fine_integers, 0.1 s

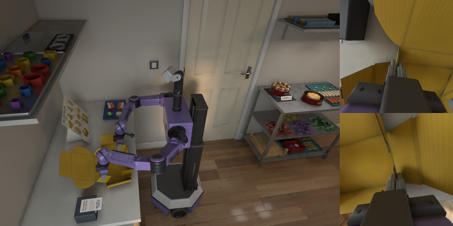R 485 81 832, 16 3 -99, 17 -99 -1, 7. L 564 352 851, 16 2 -99, 19 -98 1, 6. Base. Camera 286 1229 2019, -12 -79 -60, -99 12 4
48508,8117,83249,-30991,-2622,-2558,666,56413,35158,85146,-31130,-2926,-2550,635,0,0,0

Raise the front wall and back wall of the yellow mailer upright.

49770,8480,82247,-31334,-2504,1380,32,54017,34354,84496,-30029,-2528,-7710,18,11,-1,0
